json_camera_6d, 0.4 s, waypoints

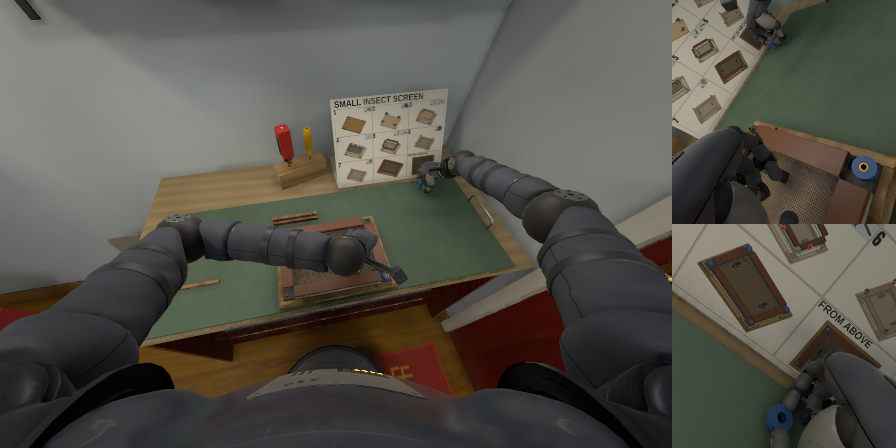R 327 -143 858, 0 57 82, -18 -81 56, 9, tips 18 29 107, 18 63 108, 6 44 69, -10 40 61, -21 40 55. L 75 97 614, 0 57 82, -43 74 -52, 17, tips 17 -24 106, 17 -69 108, 7 -44 74, -10 -40 66, -21 -39 60. Base. Head 0 55. Camera 1456, 0 -57 -82
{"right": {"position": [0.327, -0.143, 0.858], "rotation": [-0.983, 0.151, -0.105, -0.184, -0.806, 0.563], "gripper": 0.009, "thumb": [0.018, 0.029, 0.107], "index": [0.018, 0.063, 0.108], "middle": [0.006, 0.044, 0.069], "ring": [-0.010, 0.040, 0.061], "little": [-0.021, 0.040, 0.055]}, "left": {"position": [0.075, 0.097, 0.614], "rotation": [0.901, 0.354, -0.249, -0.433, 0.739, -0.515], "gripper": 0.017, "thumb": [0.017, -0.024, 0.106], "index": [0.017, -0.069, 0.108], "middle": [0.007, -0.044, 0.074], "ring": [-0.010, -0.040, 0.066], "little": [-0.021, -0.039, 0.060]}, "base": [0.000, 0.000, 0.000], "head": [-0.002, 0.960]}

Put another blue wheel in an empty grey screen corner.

{"right": {"position": [0.288, -0.144, 0.805], "rotation": [-0.934, 0.293, -0.202, -0.356, -0.766, 0.535], "gripper": 0.000, "thumb": [0.018, 0.033, 0.105], "index": [0.019, 0.056, 0.105], "middle": [0.006, 0.044, 0.064], "ring": [-0.010, 0.041, 0.057], "little": [-0.021, 0.040, 0.052]}, "left": {"position": [-0.021, 0.071, 0.626], "rotation": [0.975, 0.184, -0.125, -0.222, 0.799, -0.559], "gripper": 0.017, "thumb": [0.017, -0.024, 0.106], "index": [0.017, -0.069, 0.108], "middle": [0.007, -0.044, 0.073], "ring": [-0.010, -0.040, 0.066], "little": [-0.021, -0.039, 0.060]}, "base": [0.000, 0.000, 0.000], "head": [-0.002, 0.960]}
